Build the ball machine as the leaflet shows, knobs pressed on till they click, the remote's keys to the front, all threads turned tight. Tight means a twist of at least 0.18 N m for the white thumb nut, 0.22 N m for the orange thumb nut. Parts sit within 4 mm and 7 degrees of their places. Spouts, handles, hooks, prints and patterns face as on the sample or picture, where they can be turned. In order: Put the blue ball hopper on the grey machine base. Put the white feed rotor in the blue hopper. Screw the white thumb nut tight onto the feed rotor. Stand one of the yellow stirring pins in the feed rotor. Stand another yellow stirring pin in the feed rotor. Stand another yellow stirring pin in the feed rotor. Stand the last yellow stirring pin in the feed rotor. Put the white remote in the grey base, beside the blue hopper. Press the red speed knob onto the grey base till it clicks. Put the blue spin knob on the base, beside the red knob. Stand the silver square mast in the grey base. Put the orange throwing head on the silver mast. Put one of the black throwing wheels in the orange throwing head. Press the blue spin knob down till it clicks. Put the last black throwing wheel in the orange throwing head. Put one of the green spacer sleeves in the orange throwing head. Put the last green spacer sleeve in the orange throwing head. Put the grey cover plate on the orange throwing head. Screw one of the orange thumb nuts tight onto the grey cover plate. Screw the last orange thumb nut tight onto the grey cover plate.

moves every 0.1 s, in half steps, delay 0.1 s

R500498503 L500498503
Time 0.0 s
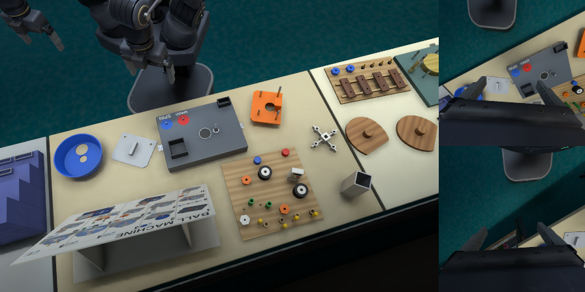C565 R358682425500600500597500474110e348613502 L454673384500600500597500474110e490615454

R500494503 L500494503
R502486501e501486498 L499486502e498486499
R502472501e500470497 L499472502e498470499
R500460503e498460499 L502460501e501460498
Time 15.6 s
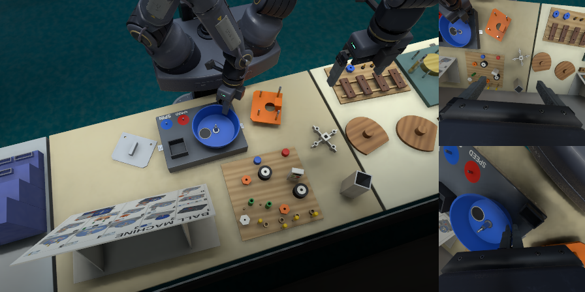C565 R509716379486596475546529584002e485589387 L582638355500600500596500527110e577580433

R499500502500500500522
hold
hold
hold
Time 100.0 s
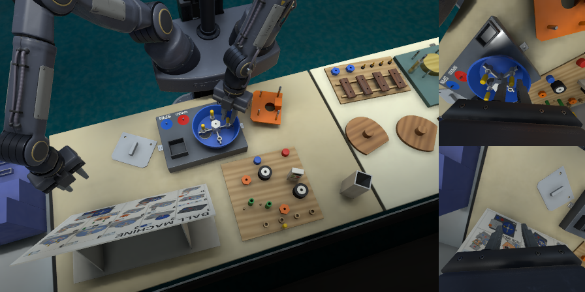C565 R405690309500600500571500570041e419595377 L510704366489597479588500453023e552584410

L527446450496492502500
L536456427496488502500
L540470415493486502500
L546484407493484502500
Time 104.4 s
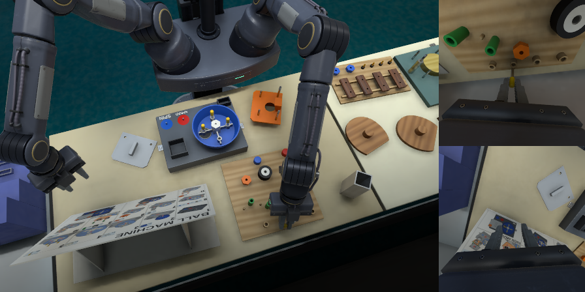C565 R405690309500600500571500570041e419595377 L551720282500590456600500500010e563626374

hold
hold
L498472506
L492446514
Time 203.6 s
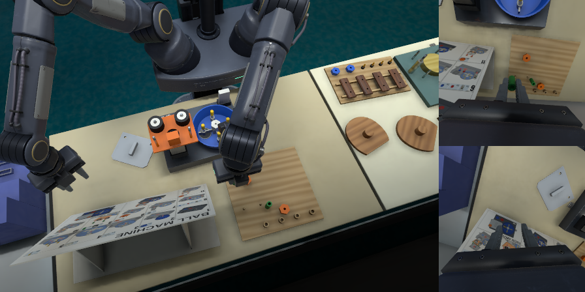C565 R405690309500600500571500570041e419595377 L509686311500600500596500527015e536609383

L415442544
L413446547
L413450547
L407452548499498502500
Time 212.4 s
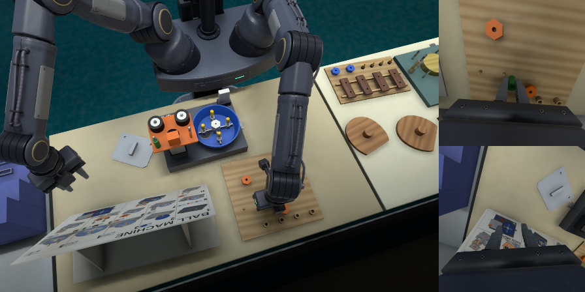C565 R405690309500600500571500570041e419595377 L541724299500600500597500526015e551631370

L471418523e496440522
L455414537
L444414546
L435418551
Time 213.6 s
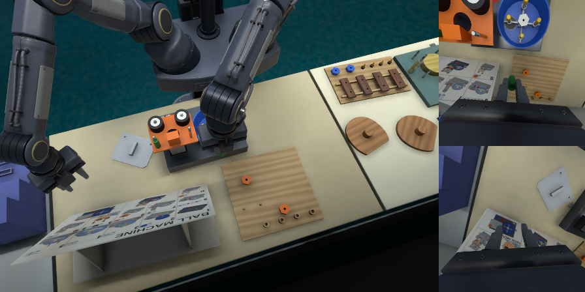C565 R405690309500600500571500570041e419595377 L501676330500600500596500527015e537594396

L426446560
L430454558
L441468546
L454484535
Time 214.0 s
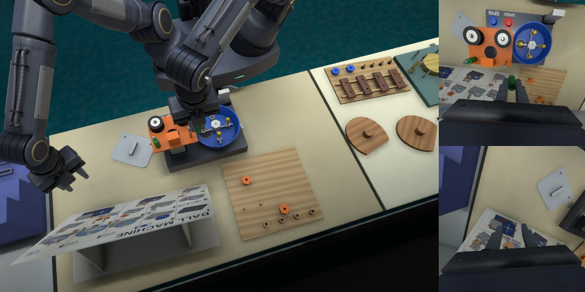C565 R405690309500600500571500570041e419595377 L485667341500600500596500527015e531590403

L475502521
L493516510
L500514503
hold
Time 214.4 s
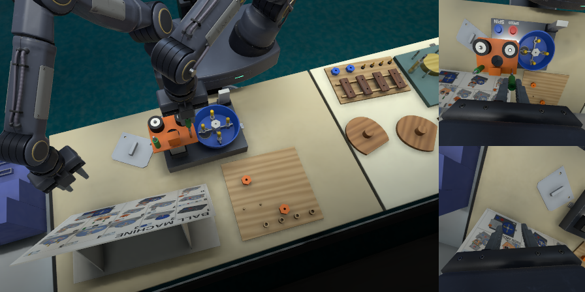C565 R405690309500600500571500570041e419595377 L482669343500600500596500528015e529590403

hold
hold
hold
hold
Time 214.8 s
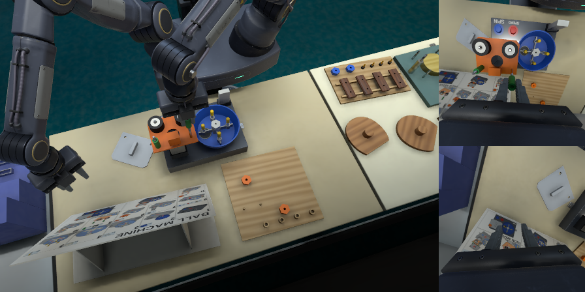C565 R405690309500600500571500570041e419595377 L482669343500600500596500528015e529590403

hold
L503506502500498500500
L503514502
L500520503
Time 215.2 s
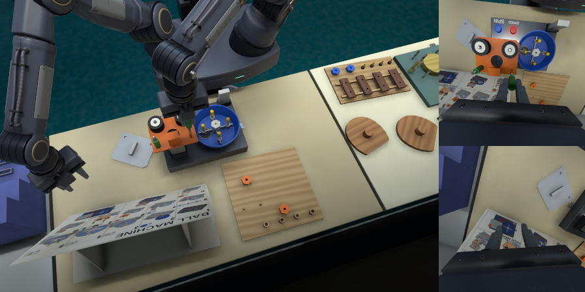C565 R405690309500600500571500570041e419595377 L482670343500600500596500528015e529590403

L500518503
L500510503
L502502501
hold
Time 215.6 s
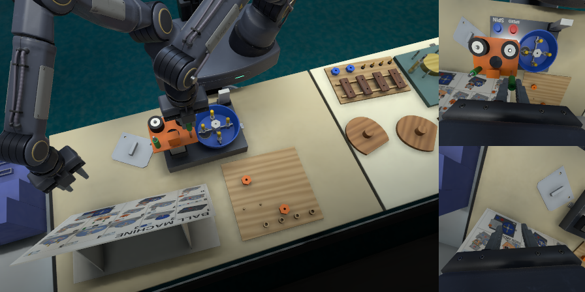C565 R405690309500600500571500570041e419595377 L482673343500600500596500528015e528591402

hold
L502516504
L502536504
L503550502
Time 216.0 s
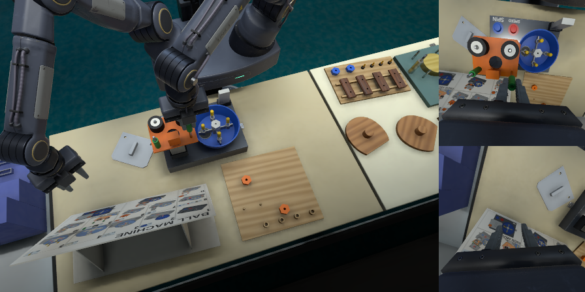C565 R405690309500600500571500570041e419595377 L482677343500600500596500528015e528592401

L502552501
L500542503
L500528503498500499510
L502512504
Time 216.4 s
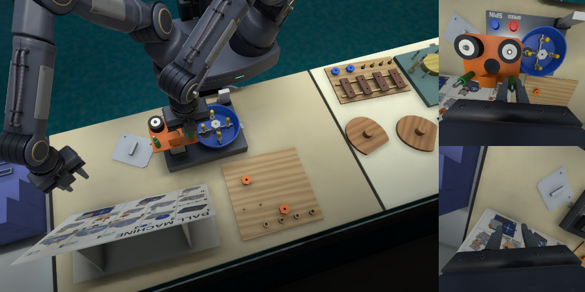C565 R405690309500600500571500570041e419595377 L482686343500600500596500528015e526594399

hold
L500502503
hold
hold
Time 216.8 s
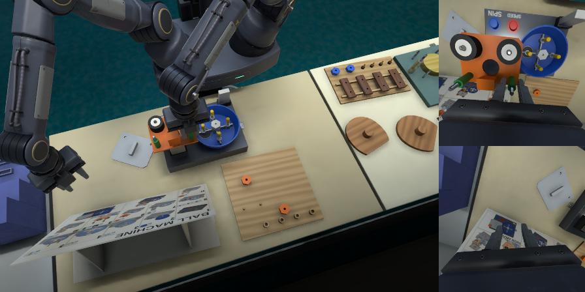C565 R405690309500600500571500570041e419595377 L482687343501600500596499528025e526594399

hold
R508518513500496500524 L502470501
R514538528500492500500 L503446502
R525548551499484502500 L509436504
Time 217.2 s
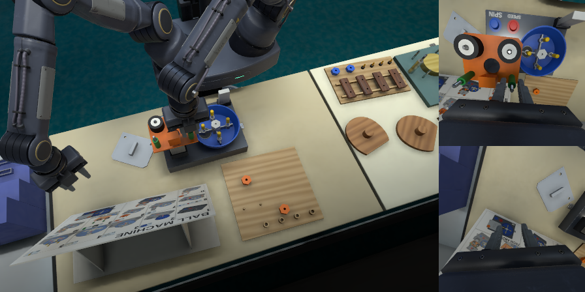C565 R406694311500600500569499572041e419595377 L482681343501600500596500528025e527593400

R535548571499478502500 L524442508
R542546581500474500500 L556452512
R544542585500472500500 L588466515
R544540585500472500500 L606480519
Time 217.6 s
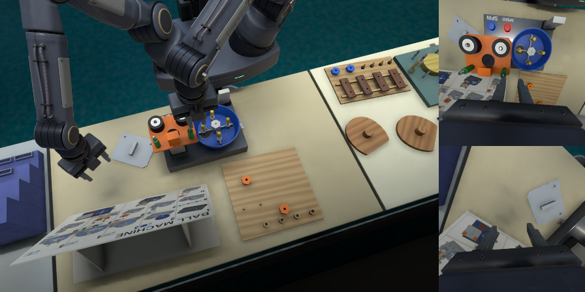C565 R416706329500600500552500585065e419591383 L496671346500600500596500528025e536587406

R544540585500474500500 L610492519
R543544584500474500500 L612502521
R539546579500474500500 L609506521
R531548565501478498500 L612510521
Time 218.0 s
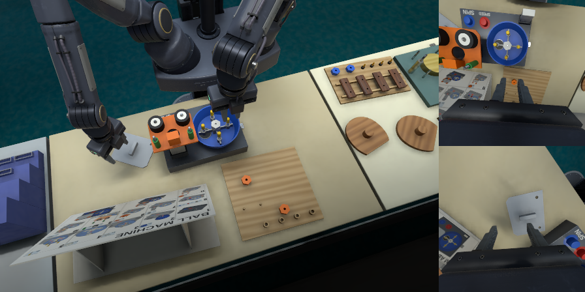C565 R423715345500600500537500593065e420589385 L517671349500600500596500528025e550582413

R524544548501486498500 L610512519500500500500
R515536531500492500500 L610516519
R508524516 L607518520
R502512507500498500500 L609520521
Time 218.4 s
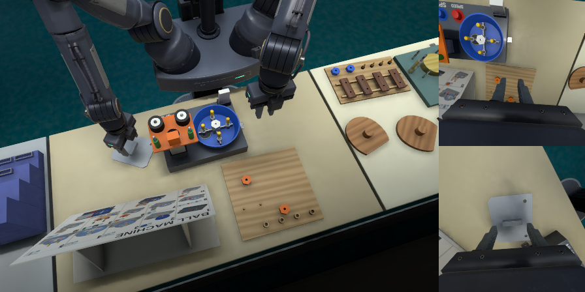C565 R427723352500600500530500595065e420592381 L540675353500600500596500528025e561580419

R500504503 L612522521
L607526520
L605530520
L591530518
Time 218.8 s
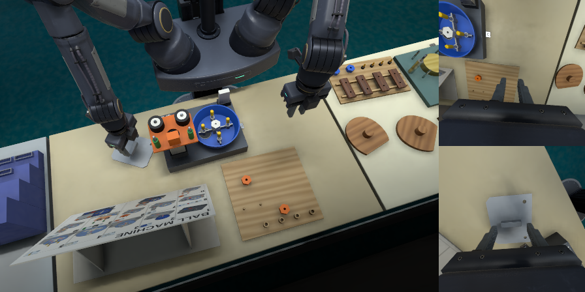C565 R427724352500600500529500596065e420592380 L563680356500600500596500528025e570580423

L576530514
L553526509
L530520507
L510510503
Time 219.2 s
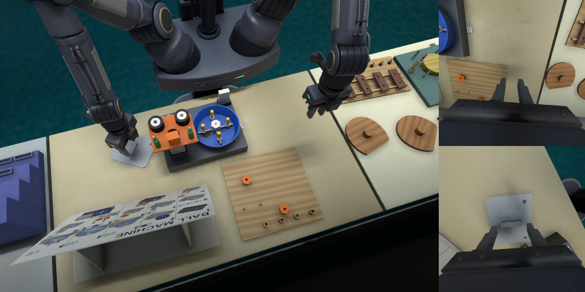C565 R427723352500600500529500596065e420592380 L575686358500600500596500528025e573582422

L503502502
hold
hold
hold
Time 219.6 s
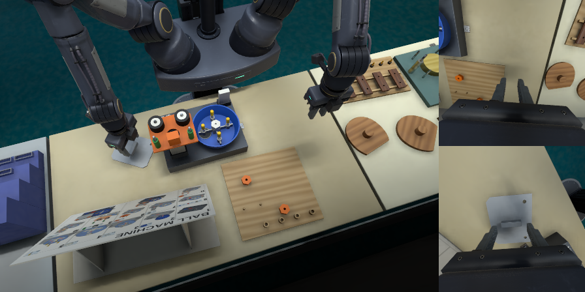C565 R427723352500600500529500596065e420592380 L576687358500600500596500528025e574582422

hold
hold
R499500502
hold
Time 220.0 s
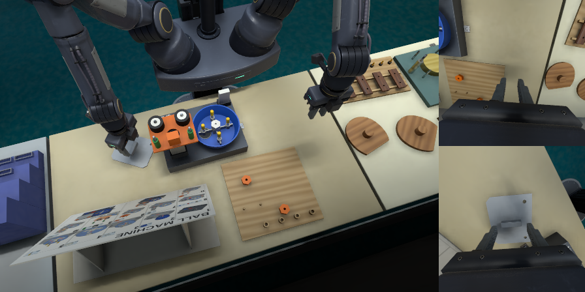C565 R427724352500600500529500596065e420592380 L576687358500600500596500528025e574582422

hold
R500498500
hold
R499508502
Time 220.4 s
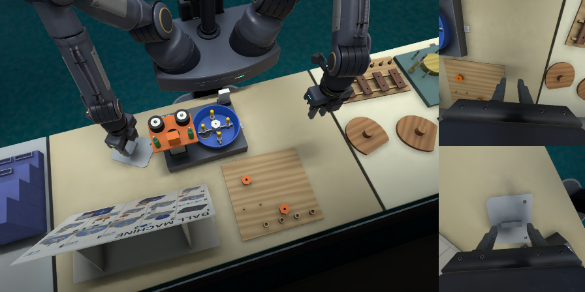C565 R427724351500600500529500596065e420592380 L576687358500600500596500528025e574582422

R497524500
R497532500
R500530500
R502520501
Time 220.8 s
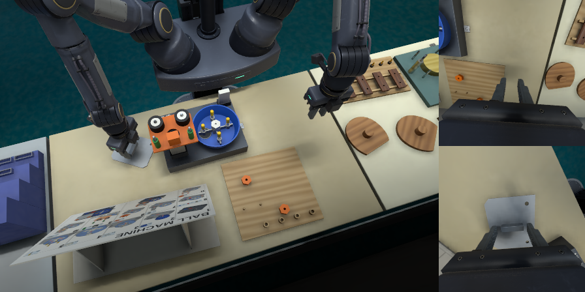C565 R426730351500600500529500596065e420596374 L576687358500600500596500528025e574582422

hold
hold
hold
R500498503500500500460
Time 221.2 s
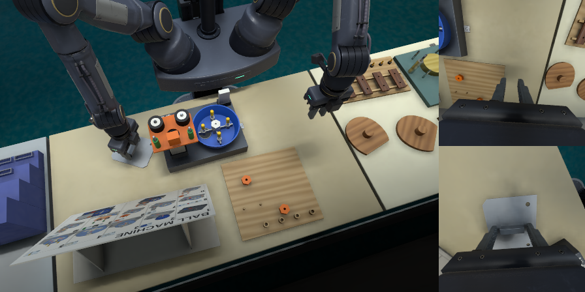C565 R426731351500600500529500596065e421597373 L576687358500600500596500528025e574582422

R499498502500500500460
R499498502499500502460
hold
R502500501500500500460
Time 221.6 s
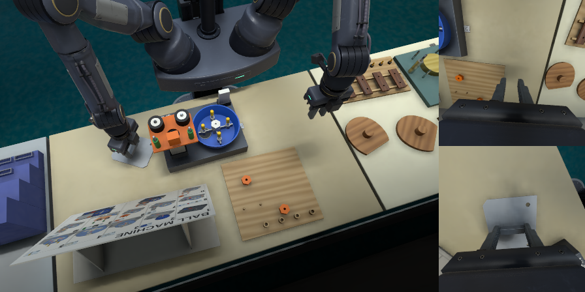C565 R426731351500600500529500596050e421597373 L576687358500600500596500528025e574582422

R502500501500500500490
R500500503500500500490
R500500503500500500490
hold
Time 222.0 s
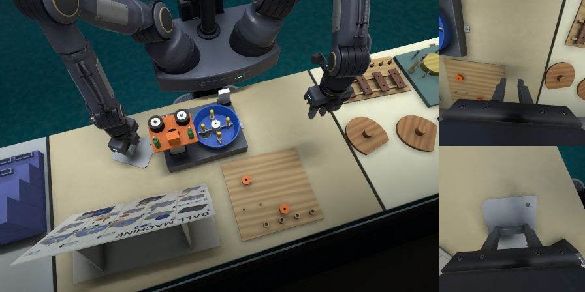C565 R427731351500600500529500596050e421597373 L576687358500600500596500528025e574582422

hold
hold
hold
R500472500
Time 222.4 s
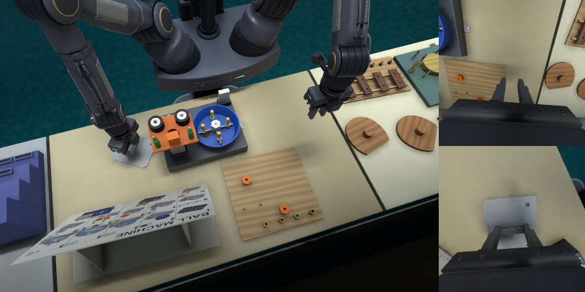C565 R426731351500600500529500596050e421597373 L576687358500600500596500528025e574582422

R500440500
R500412503
R500396503
R500390503
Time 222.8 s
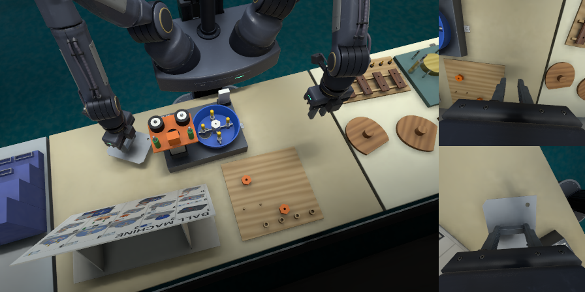C565 R426714351499600500529500596050e420587389 L576687358500600500596500528025e574582422

R502390501
R502390501
R504388501500506500500
R514396501500524500500
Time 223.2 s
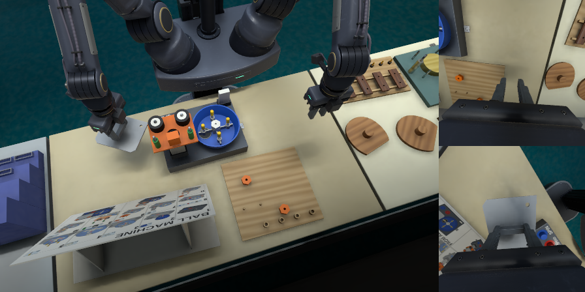C565 R427690351499600500531500595050e423579410 L576687358500600500596500528025e574582422

R524404501501544498500
R533422499501560498500
R536444499500566500500
R538460499500568500500
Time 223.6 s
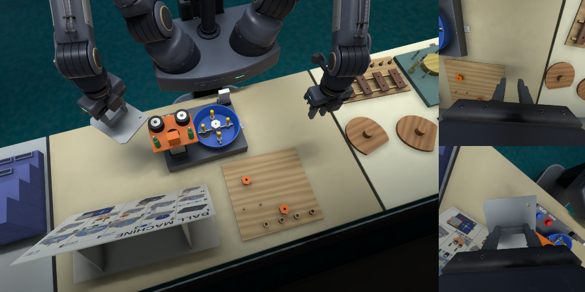C565 R434672351500600500570500571050e423578420 L576687358500600500596500528025e574582422

R541468498500570500500
R540474500500570500500
R540478500500572500500
R538484499501570498500
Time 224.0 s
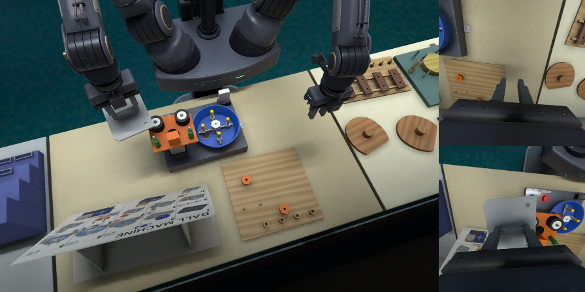C565 R442667350499600500595501532050e423578420 L576687358500600500596500528025e574582422

R538488499500570497500
R539490501500570500500
R539492501500572500500
R540494500500572500500
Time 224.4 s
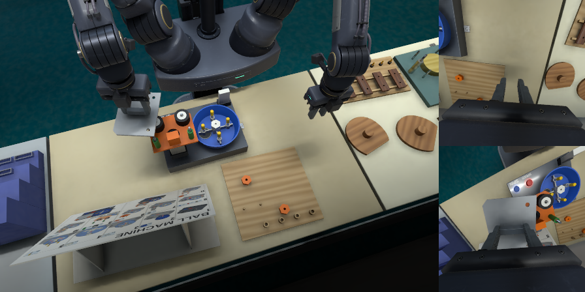C565 R450665350500600501598500480050e423578418 L576687358500600500596500528025e573582422

R541496498498570499500
R540498500498572499500
R538500499500572500500
R538504499501570498500
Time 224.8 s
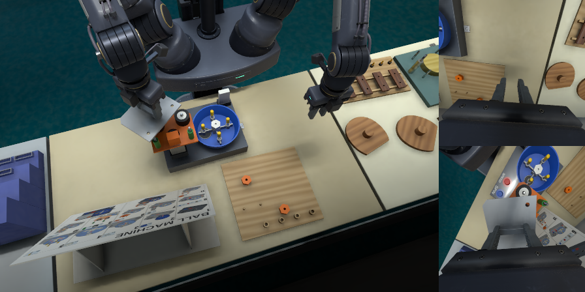C565 R459665349500600500575500434050e424578413 L576687358500600500596500528025e574582422

R538510499500570500500
R539516501498570499500
R533520502498560499500
R520524503500540500500
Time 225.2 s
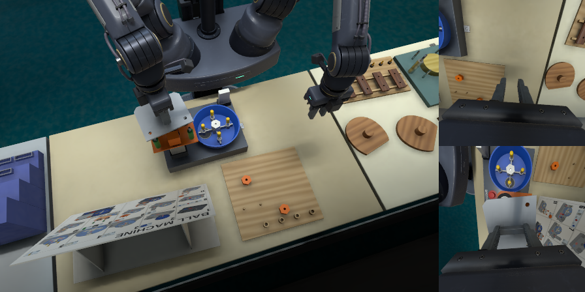C565 R467669349500600500531500405050e425579408 L576687358500600500596500528025e574582422

R507524500500516500500
hold
R499504502
hold
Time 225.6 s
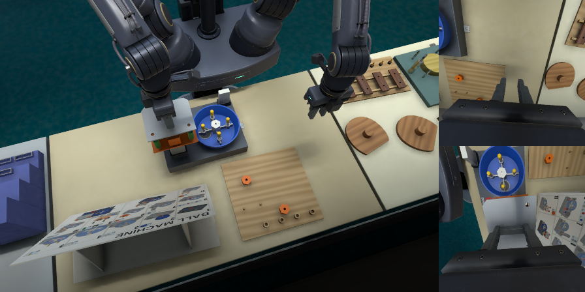C565 R468672349500600500528500404050e426579405 L576687358500600500596500528025e574582422

hold
hold
hold
hold
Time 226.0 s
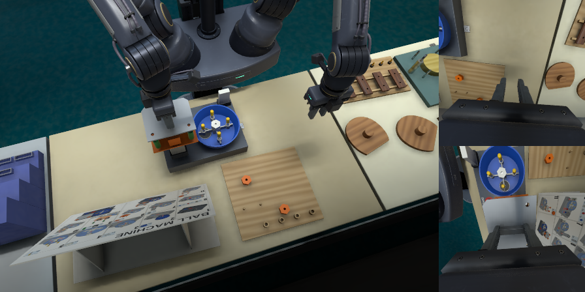C565 R468672349500600500528500404050e426579405 L576687358500600500596500528025e574582422

R500506503
R500514503
R499520502
R499518502
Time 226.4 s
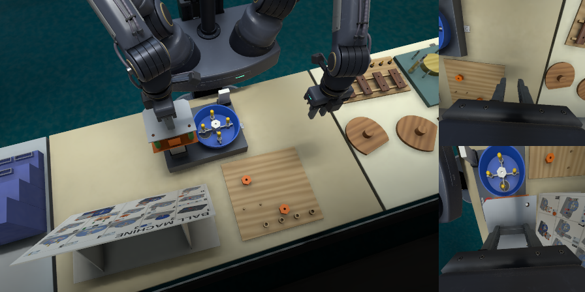C565 R468674349500600500528500404050e426579404 L576687358500600500596500528025e574582422

R500512503
R500504503
hold
hold
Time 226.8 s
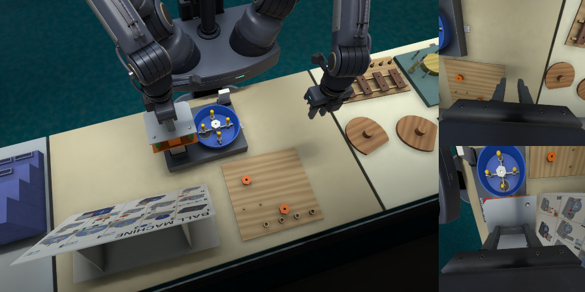C565 R468676349500600500528500404050e426579403 L576687358500600500596500528025e574582422

R499510502
R499522502500500500510
R499518502
hold
